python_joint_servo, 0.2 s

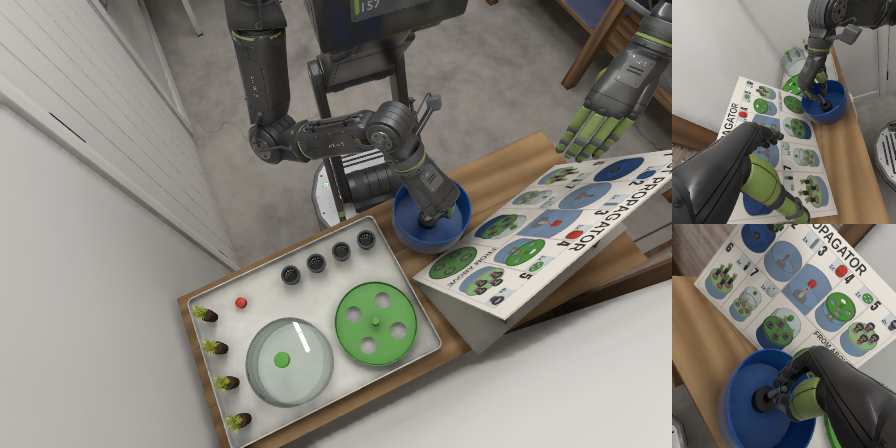R joints 16 13 -42 123 13 -89 17, 377 -2 81, 0 1 -100, 83 55 1, 4, tips 15 36 124, 24 55 126, 6 55 125, -10 42 58, -21 41 53. L joints 28 78 -24 130 90 -63 -9, 363 249 218, 1 1 -100, -60 80 0, 96, tips 15 12 123, 21 -106 124, 4 -106 125, -13 -107 122, -28 -104 102. Torso joints 463. Base. Camera 654 -213 811, -38 2 -93, 27 96 -9
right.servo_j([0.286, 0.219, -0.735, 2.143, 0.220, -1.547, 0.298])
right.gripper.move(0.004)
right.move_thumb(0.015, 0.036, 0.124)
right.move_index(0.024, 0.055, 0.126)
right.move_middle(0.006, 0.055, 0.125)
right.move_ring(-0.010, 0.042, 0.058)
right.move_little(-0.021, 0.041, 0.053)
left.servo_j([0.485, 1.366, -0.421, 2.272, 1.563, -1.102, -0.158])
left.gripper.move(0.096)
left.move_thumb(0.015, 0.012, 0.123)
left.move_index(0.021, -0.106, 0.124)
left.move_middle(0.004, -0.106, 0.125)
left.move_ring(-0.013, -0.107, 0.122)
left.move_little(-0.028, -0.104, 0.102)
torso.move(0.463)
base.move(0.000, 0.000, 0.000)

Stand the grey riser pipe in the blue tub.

right.servo_j([0.253, 0.242, -0.733, 2.145, 0.211, -1.491, 0.295])
right.gripper.move(0.000)
right.move_thumb(0.016, 0.043, 0.122)
right.move_index(0.023, 0.051, 0.124)
right.move_middle(0.006, 0.053, 0.124)
right.move_little(-0.021, 0.040, 0.053)
left.servo_j([0.486, 1.366, -0.421, 2.272, 1.562, -1.102, -0.157])
